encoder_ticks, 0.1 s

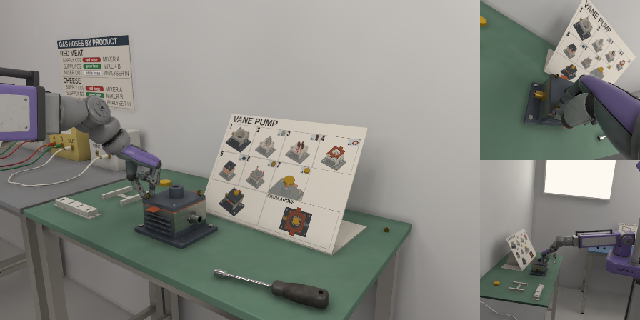R joints -19 82 19 -24 -53 44, 627 149 929, -1 0 -100, 97 -25 -1, 0, tips 16 44 121, 16 64 122, 7 33 70, -8 29 64, -17 31 56. Torso joints 699. Base. Camera 190 -653 1235, 66 71 -25, 73 -69 -1
1832,2982,19,1772,1446,2543,0,16,44,121,16,64,122,7,33,70,-8,29,64,-17,31,56,699,0,0,2048

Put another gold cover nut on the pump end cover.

1772,2987,64,1632,1221,2948,0,18,55,117,17,56,121,7,33,69,-8,29,62,-17,31,57,699,0,0,2048
